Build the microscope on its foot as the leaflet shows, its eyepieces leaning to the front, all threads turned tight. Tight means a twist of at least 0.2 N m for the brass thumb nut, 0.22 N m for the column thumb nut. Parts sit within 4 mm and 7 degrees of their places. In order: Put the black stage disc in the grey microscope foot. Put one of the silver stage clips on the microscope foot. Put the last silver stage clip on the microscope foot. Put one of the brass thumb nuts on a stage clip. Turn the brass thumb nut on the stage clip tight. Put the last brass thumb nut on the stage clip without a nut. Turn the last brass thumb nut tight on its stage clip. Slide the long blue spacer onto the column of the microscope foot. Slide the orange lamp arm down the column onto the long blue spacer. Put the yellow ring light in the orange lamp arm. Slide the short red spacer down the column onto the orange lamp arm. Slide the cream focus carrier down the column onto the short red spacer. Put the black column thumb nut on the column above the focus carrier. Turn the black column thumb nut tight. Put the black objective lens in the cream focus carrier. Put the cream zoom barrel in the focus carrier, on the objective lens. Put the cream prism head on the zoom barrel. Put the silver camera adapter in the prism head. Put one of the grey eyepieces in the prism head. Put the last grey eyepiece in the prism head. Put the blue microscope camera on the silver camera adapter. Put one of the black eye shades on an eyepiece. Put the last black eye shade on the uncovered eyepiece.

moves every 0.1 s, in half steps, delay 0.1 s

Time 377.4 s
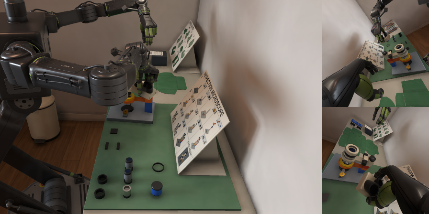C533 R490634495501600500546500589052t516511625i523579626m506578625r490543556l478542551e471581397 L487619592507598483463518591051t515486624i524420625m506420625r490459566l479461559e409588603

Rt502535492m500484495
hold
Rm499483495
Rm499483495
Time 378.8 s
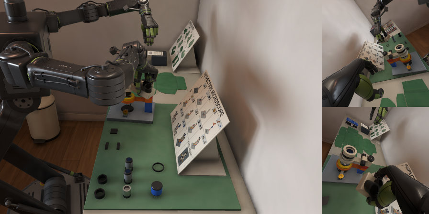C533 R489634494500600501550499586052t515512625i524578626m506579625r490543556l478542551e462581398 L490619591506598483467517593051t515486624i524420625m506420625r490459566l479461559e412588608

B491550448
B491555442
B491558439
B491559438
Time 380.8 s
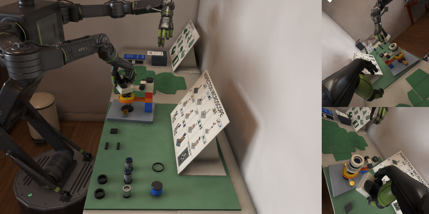C533 R467634502500600500581500558052t515512625i524578626m506579625r490543556l478542551e406581423 L508619590498598482507518598051t515486624i524420625m506420625r490459566l479461559e443588635

R499484541493524496500 L496500501498498500500
R500478564487536493500 L489510512488490499500
R500474578483546492500 L479520522476482498500
R500470590481552492500 L470530530466474498500
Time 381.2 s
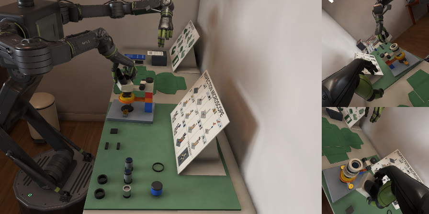C533 R468631513502600491593501536052t515512625i524578626m506579625r490543556l478542551e419576436 L507621591500596474501526596051t515486624i524420625m506420625r490459566l479461559e438592641

R501470593481554494500e577454647 L466534533462468497500
R503480585482550496500e560464649 L469528528466472496500
R502492570484542496500e541482633 L476518517476480497500
R499512541490528498500e524502590 L487508503488490499500
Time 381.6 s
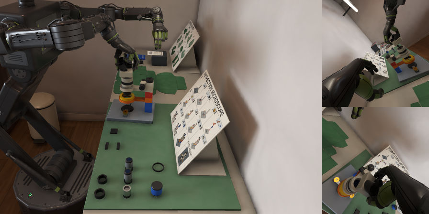C533 R468627530500598479600500504052t515512625i524578626m506579625r490543556l478542551e432569466 L502627597509588454484547587051t515486624i524420625m506420625r490459566l479461559e423600655

R499524514496512499500e512512544 L495500495496496499500
R498518500498504500500
hold
hold
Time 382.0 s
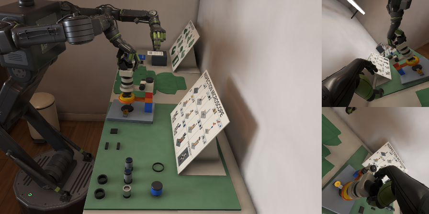C533 R469631533499597475600500494052t515512625i524578626m506579625r490543556l478542551e433571471 L501628596511587451482550585051t515486624i524420625m506420625r490459566l479461559e422601656

hold
hold
hold
L497498495
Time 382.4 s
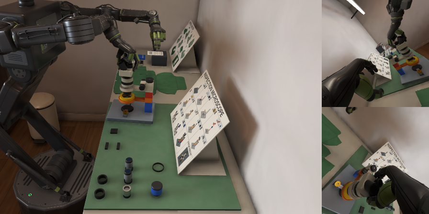C533 R469631534499597475600500495052t515512625i524578626m506579625r490543556l478542551e434571471 L501628597511587451482550585051t515486624i524420625m506420625r490459566l479461559e422601656

L497498493
hold
hold
L497496497
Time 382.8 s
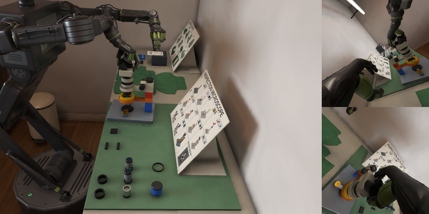C533 R469631534499597475600500495052t515512625i524578626m506579625r490543556l478542551e433571471 L501628596511587451482550585051t515486624i524420625m506420625r490459566l479461559e422601656

hold
R498498500
R500502498502500499500
R500506498504500499500
R500506498502500499500
R499506498
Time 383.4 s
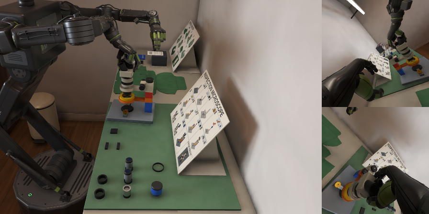C533 R469633534500597477600499495052t515512625i524578626m506579625r490543556l478542551e434572471 L501628596511587451482550585051t515486624i524420625m506420625r490459566l479461559e422601656

R498506500
R498506500
R498506500
R496506499
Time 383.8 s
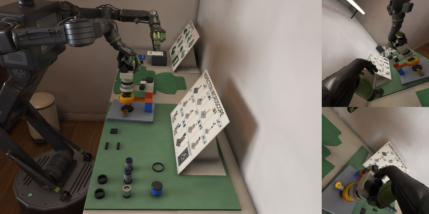C533 R469635534500597476600499495052t515512625i524578626m506579625r490543556l478542551e434573471 L501628596511587451482550585051t515486624i524420625m506420625r490459566l479461559e422601656

R496506499
R497504497
hold
hold
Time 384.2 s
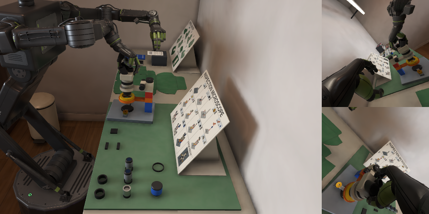C533 R469636534500597477600499495052t515511625i524578626m506579625r490543556l478542551e434574471 L501628596511587451482550585051t515486624i524420625m506420625r490459566l479461559e422601656

R499502498t501519498i499490499m500491498
Rt500502500i500499500m500499500
Rt500498500i500502500m500502500
Rt500497500i500504500m500504500
Rt500493500i500509500m500509500r500499502l500499501
R496498499t500491500i500511500m500511500r500499504l500499504
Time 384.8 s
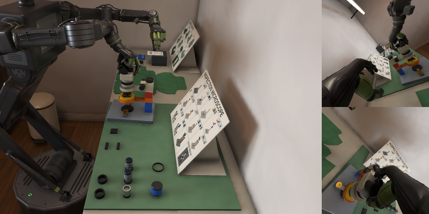C533 R469637534500597477600499495065t515506625i524585626m506585626r490542557l478541551e434574471 L501628596511587451482550585051t515486624i524420625m506420625r490459566l479461559e422601656

Rt500494500i500508500m500508500l501498506
Rt500499500m500503500r500499506l500499504
R499484498r500500504l500500502
R499460498r500501503l500500502
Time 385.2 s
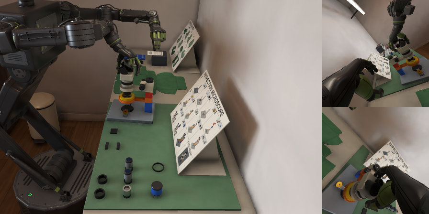C533 R469635534500597477600499495074t515502625i524591626m506591626r490541563l478540556e434574471 L501628596511587451482550585051t515486624i524420625m506420625r490459566l479461559e422601656

R498442491502498500500i500499500r500500502
R499436479504492501500r500500502e486466472
R501448453506480501500l501500502e477474433
R505472415510462502500r500499501e459500377
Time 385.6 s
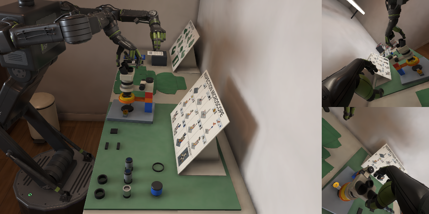C533 R470623527502598480600500506073t515503625i524590626m506591626r490541565l478540558e431568463 L501628596511587451482550585051t515486624i524420625m506420625r490459566l479461559e422601656

R510494385514448503500r500499501e434524341
R512504369517442506500l500499501
R510506369515440508500
R510504377513444507500
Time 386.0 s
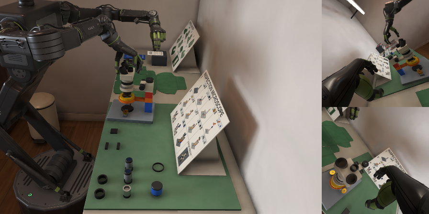C533 R472624501503600492589501546073t515503625i524590626m506591626r490540566l478539560e413575430 L501627595511587451482550585051t515486624i524420625m506420625r490459566l479461559e422601656

R511510383513450507500
R512526386511458507500l501500500
R513546384507466504500
R509564389503478503500e459536474
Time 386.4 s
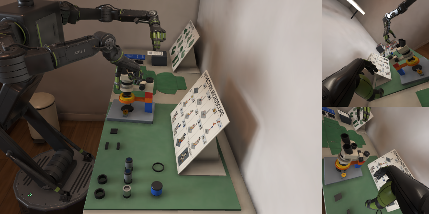C533 R475630479501600499574500568073t515503625i524590626m506591626r490540566l479539560e397585417 L501628596511587451482550585051t515486624i524420625m506420625r490459566l479461559e422601656

R508576395502488500500
R509582401500494500500
R508584403500496500500
R508584405500496500500
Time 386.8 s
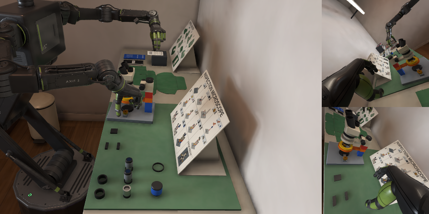C533 R477650455500600501569499572073t515503625i524590626m506591626r490540566l479539560e391593414 L501628596511587451482550585051t515486624i524420625m506420625r490459566l479461559e422601656

R508582405500496500500
R508578412
R506572419e512532511
R504554439498498500500e516522512
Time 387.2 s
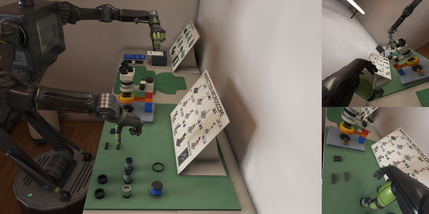C533 R479666436500600501569500573073t515503625i524590626m506591626r490540566l479539560e392601415 L501627596511587451482550585051t515486624i524420625m506420625r490459566l479461559e422601656

R501536459e516514510
R500516482e509510506
R499502496e505504503
hold
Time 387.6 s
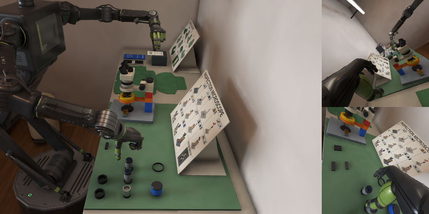C533 R480670432500600500568500573073t515503625i524590626m506591626r490540566l479539560e393603416 L501628596511587451482550585051t515486624i524420625m506420625r490459566l479461559e422601656

hold
hold
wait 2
R500496502
hold
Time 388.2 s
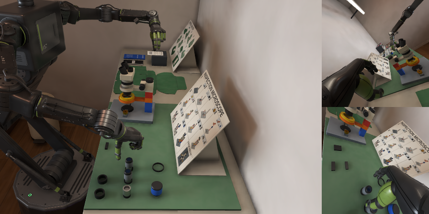C533 R480669433500600500568500573073t515503625i524590626m506591626r490540566l479539560e393602416 L501628596511587451482550585051t515486624i524420625m506420625r490459566l479461559e422601656

hold
R498498500
B501495500
B504483499
B508468499
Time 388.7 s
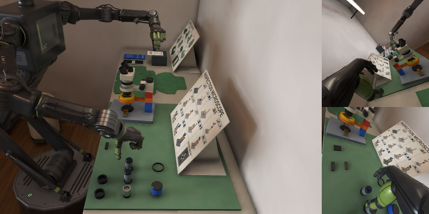C533 R480669431500600499568501573073t515503625i524590626m506591626r490540566l479539560e394602413 L501628595511586451482550584051t515486624i524420625m506420625r490459566l479461559e422601653

B511456498
B512451498
B511453498
B509461498
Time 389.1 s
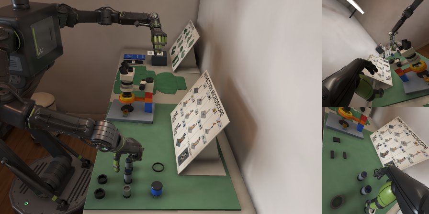C533 R481670410500600500569500573073t515503625i524590626m506591626r490540566l479539560e394603393 L503627573510587452482549585051t515486624i524420625m506420625r490459566l479461559e425601632

L496500518498500500500 B506476499
B502492500
L498502516
hold
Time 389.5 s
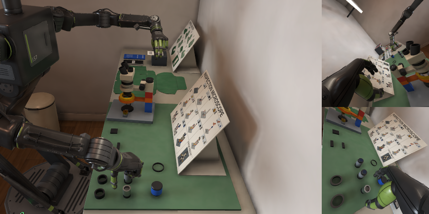C533 R481669402500600500569500573073t515503625i524590626m506591626r490540566l479539560e394602386 L503628566510587451483550585051t515486624i524420625m506420625r490459566l479461559e425601626

hold
R498504491502500500500
hold
hold
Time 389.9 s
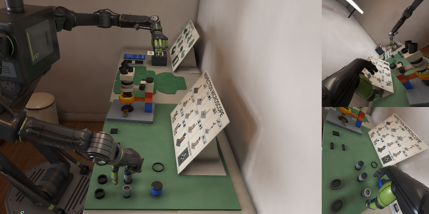C533 R481670403500600500568500573073t515503625i524590626m506591626r490540566l479539560e395603387 L503628566510587451483550585051t515486624i524420625m506420625r490459566l479461559e425601626

hold
hold
R498496501
R498502500t500506500i500494500m500492500 L496498507
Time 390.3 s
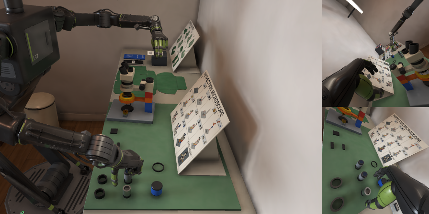C533 R481669403500600500568500573073t515503625i524590626m506591626r490540566l479539560e394602386 L503628566510587451483550585051t515486624i524420625m506420625r490459566l479461559e425601626

R497516495t500510500i500490500m500488500 L496498528
R496528493t500510500i500490500m500488500 L494498554
R497530495t500509500i500491500m500495500 L492498580
R498522500t500502500m500496500 L490498594
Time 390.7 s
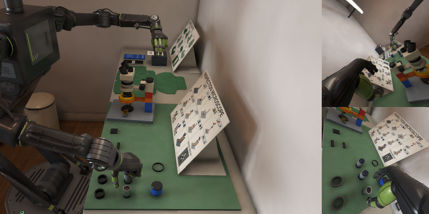C533 R481675401500600500569500573051t515513625i524579626m506578626r490540566l479539560e395605387 L503628576510586451483550585051t515486624i524420625m506420625r490459566l479461559e423601628

R498510501t500502500 L489500598
Rt500503500 L490500586
Rt500500499i500499499 L491500564
Rt500508499i500495499m500495499r500500499l500500499 L495498540
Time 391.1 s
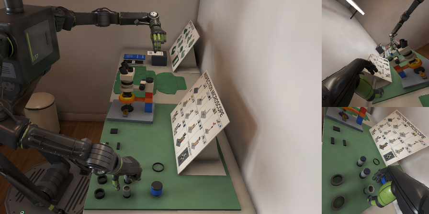C533 R481676402500600500568500573045t515516625i524576626m506576626r490540566l479539560e395606388 L501628595511586451483551585051t515486624i524420625m506420625r490459566l479461559e423600628

Rt500502500i500500499m500500499r500500501l500501500 L496498518
Ri500501500m500501500l500500501
Rr500500501l500500501 L498496500500498500500
L498496500
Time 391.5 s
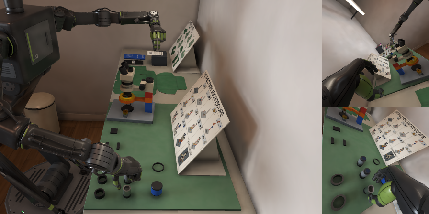C533 R481676401500600500568500573043t515518625i524575625m506576625r490540566l478539560e395606388 L501628597511586451482550585051t515486624i524420625m506420625r490459566l479461559e423600628

hold
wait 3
R499498498
hold
hold
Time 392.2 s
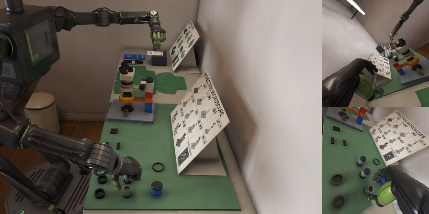C533 R481676401500600500569500573043t515518625i524575625m506576625r490540566l478539560e395606388 L501628597511586451482550584051t515486624i524420625m506420625r490459566l479461559e423600628

R500518500499498498500
R504536499
R502540499
R500534498
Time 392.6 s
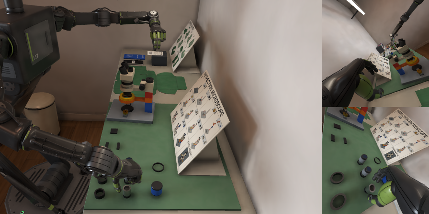C533 R482681401501600500568500573043t515518625i524575625m506576625r490540566l478539560e397609390 L501628597511586451482550584051t515486624i524420625m506420625r490459566l479461559e423600628

R499520498
hold
hold
Rt500507500i500495500m500494500 L496498499
